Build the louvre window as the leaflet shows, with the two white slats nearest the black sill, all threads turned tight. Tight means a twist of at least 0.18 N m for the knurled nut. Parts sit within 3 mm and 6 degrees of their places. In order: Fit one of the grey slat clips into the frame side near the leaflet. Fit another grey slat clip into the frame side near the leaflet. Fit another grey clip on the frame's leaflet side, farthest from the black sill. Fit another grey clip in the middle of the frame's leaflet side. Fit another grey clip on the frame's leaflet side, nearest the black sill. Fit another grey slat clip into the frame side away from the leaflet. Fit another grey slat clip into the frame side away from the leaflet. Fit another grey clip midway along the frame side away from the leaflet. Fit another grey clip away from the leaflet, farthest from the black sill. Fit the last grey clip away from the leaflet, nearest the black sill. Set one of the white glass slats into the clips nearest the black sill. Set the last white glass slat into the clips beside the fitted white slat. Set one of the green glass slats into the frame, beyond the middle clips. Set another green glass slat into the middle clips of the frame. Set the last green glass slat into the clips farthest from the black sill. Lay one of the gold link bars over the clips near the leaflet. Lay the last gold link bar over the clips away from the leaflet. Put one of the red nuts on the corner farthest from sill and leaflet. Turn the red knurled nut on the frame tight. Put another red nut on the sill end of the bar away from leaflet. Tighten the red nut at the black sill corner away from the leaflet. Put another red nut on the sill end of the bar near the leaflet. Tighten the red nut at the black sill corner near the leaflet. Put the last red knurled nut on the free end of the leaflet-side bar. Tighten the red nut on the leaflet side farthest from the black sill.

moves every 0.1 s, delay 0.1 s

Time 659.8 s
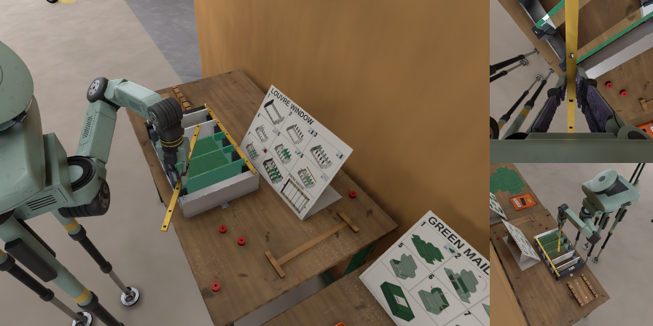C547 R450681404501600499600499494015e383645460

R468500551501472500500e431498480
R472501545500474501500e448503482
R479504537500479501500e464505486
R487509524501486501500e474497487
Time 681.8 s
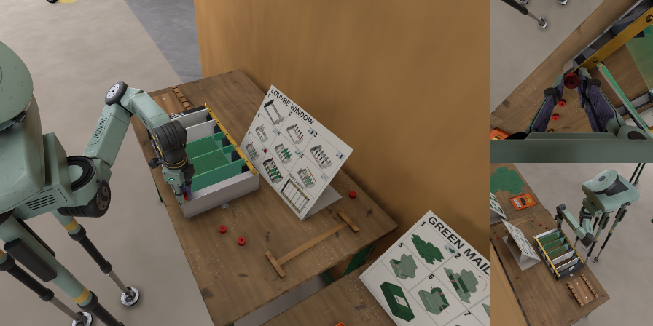C547 R454692391499600500534500594024e400651461

R500499501500509500500
R500500500500477500500e488483498
R500500499500452500500
R500500500500441500500
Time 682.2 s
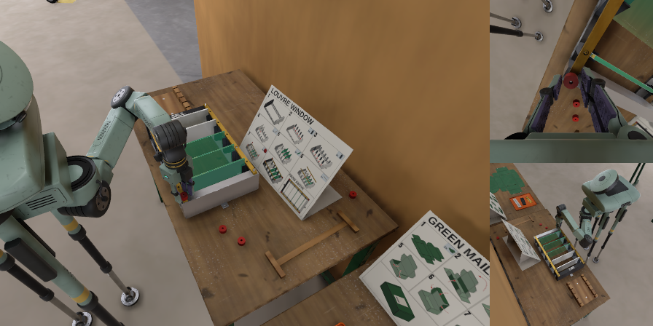C547 R454692392500600500550500587034e402653462

R500500500500440500500e477464489
R500500500500439500500e484476492
R500499500500439500500e494493498
R500500500499439500500e500504502
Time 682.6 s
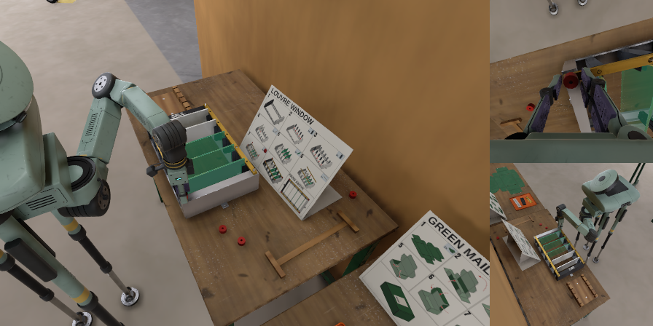C547 R454692392499600500467500594034e393639458

R500500500500440500500e500503502
R500500500500438500500e500503501
R500500500500439500500e498497498
R500500500500439500500e497496499
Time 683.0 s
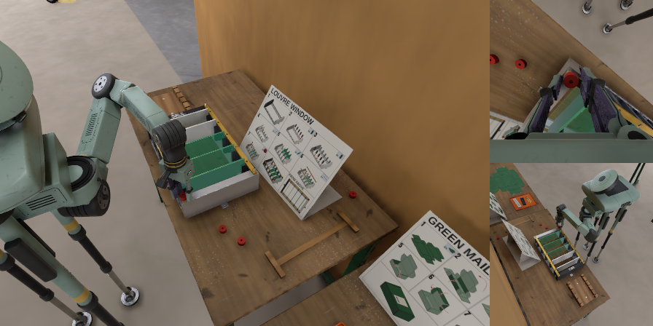C547 R454692392500600500406500534034e393640458

R500500500500439500500e500499499
R500500500500439500500e502503501
R500500500500439500500e502503501
R500500500500439500500e501501500
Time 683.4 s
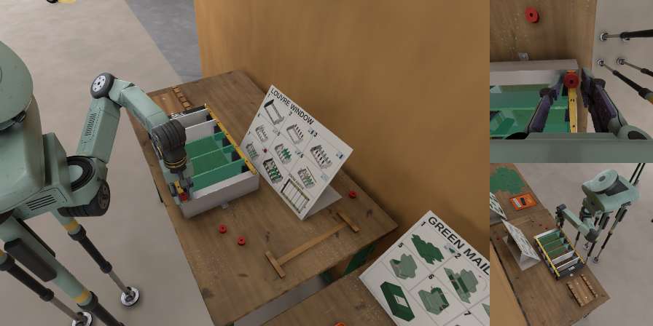C547 R454692392500600500415500448034e393640458

R500500500500440500500e500501500
R500500500500439500500e499497498
R500500500500439500500e500497498
R500500500500440500500e501499499
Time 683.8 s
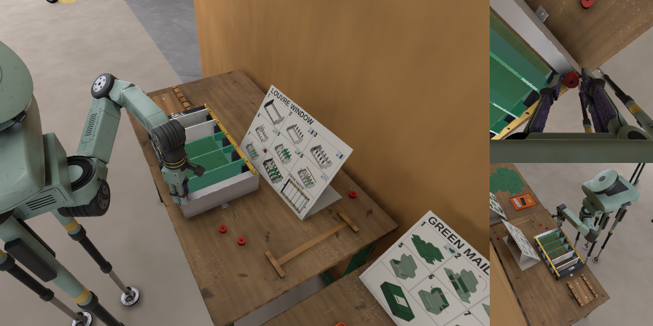C547 R454692392501600500487500401034e393639458

R500500500500438500500e502501500
R500500500500439500500e502501500
R500500500500439500500e501500500
R500500500500440501500e501500500
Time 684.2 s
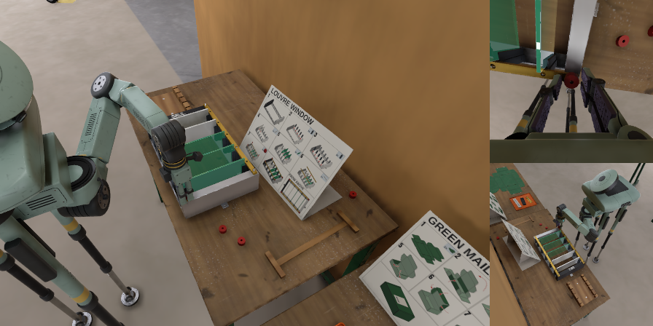C547 R454692392500600500568500427034e393639458

R500500500500440501500e501499500
R500500500500440500500e493486494
R500500500500443500466e488480491
R499500500500464500500e492488494
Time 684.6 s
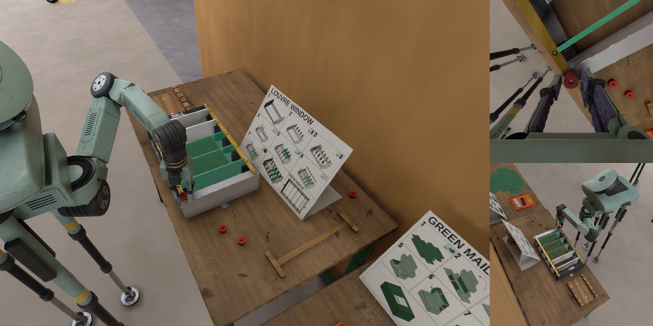C547 R454692392500600500600500506034e392637457

R500499500500487500500
hold
hold
hold
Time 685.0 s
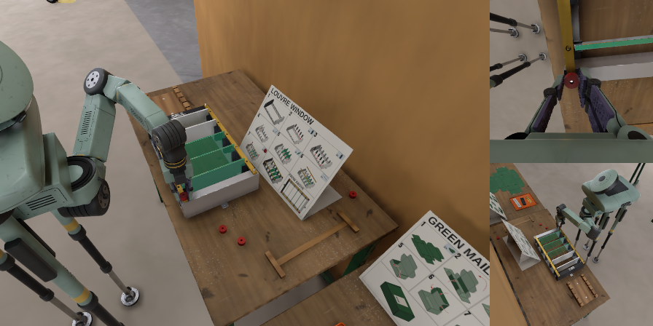C547 R454692392500600500593500537024e390634456

hold
R500500500500525500500
R500500500500549500500e518533514
R500500500500560500500
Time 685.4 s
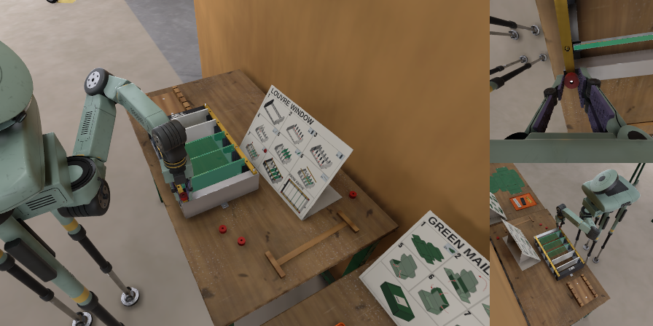C547 R454692392500600500597500525024e392636457

R500500500500561500500
R500500500500561500500e511519506
R500500500500560500500e502504501
R500500500500560500500e498500501
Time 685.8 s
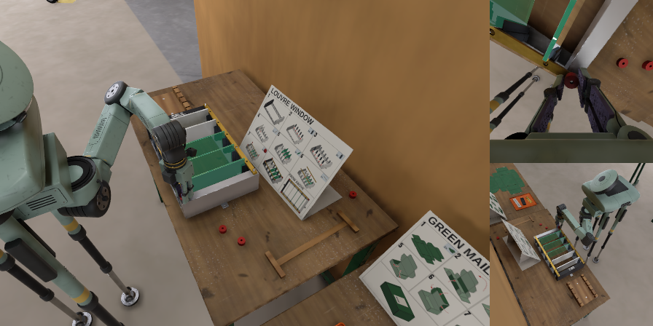C547 R454692392500600501580500440024e399649461

R500500500500560500500e498499500
R500500500500560500500e497498500
R499500500500562500500e500503501
R499499500500562500500e501504501
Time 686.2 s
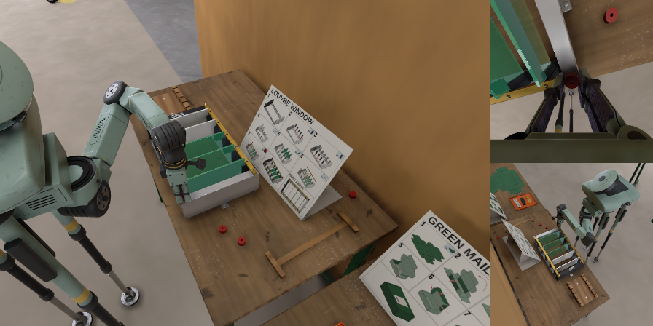C547 R454692392501600501506501400024e399649461

R499499500500561500500e499500500
R499499500500560501500e497496500
R499499500500562501500e500500501
R499499501500561500500e500503501
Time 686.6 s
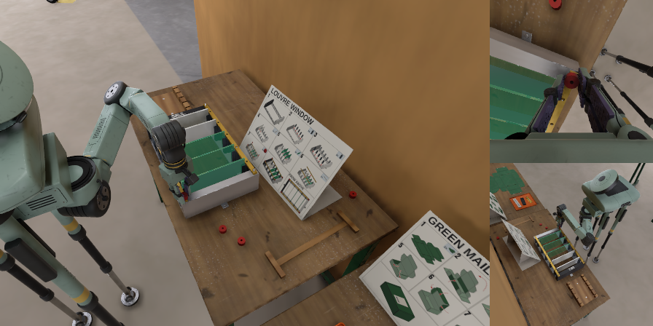C547 R454692392501600500426501433024e399649461

R499499501500561500500e500501500
R499499501500561500500e499497498
R499499501500561500500e499498499
R499499501500561500500e500499499
